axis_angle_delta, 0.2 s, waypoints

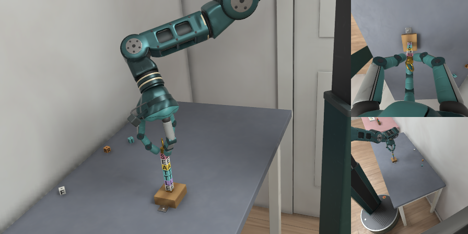R -17 500 155, 0 0 -100, 93 37 0, 20, tips 0 -18 152, 16 9 152, -16 9 152. Camera -872 530 644, 90 -7 -43, -14 -98 -12

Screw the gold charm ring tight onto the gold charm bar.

position: 0.1 0.0 0.0; rotation: 0.01 0.00 -1.00 0.6; gripper: 1.2; thumb: 0.0 0.5 0.0; index: -0.4 -0.2 0.0; middle: 0.4 -0.2 0.0
